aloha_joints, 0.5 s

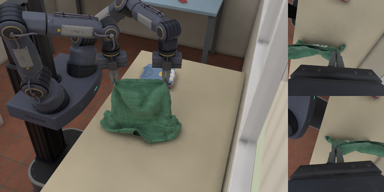R joints -20 10 11 105 -21 74 100, 371 -110 245, 5 0 -100, 88 47 5, 4. L joints -23 55 23 45 -35 95 -32, 560 -33 245, 1 0 -100, 95 31 1, 3. Torso joints 490. Base. Camera 802 -975 996, -25 71 -65, 94 35 2
[-0.402, 0.964, 0.403, 0.781, -0.608, 1.657, -0.562, 0.02, -0.351, 0.181, 0.196, 1.828, -0.375, 1.296, 1.754, 0.04, 0.490, 0.000, 0.000, 0.000]

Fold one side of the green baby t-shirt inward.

[-0.432, 0.896, 0.357, 0.700, -0.577, 1.759, -0.359, 0.00, -0.314, 0.172, 0.204, 1.636, -0.374, 1.471, 1.415, 0.06, 0.490, 0.000, 0.000, 0.000]
